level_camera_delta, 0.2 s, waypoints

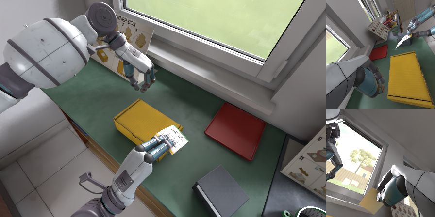R 26 396 210, 67 27 69, 30 -95 7, 0, tips 22 47 152, 30 65 154, 6 64 154. L -68 413 463, 0 100 0, -99 0 14, 4, tips 22 -46 154, 30 -70 154, 6 -70 154. Base. Camera 1347, 4 76 65, 100 -6 0

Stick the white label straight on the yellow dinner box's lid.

R468507543509492498500t500506498i500497499m499498499 L500500500500500500499t500500500i500500500m500500500 B500500500
